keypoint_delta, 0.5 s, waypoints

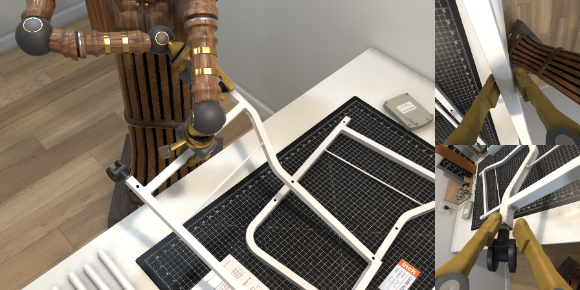R 33 883 940, 79 53 -30, -61 74 -28, 19. L -60 915 746, -24 93 28, -72 -36 59, 17. Camera 1878, 1 76 65, 100 -1 0

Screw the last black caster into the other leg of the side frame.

R513489510483527497484506485 L500499501512506491488493511
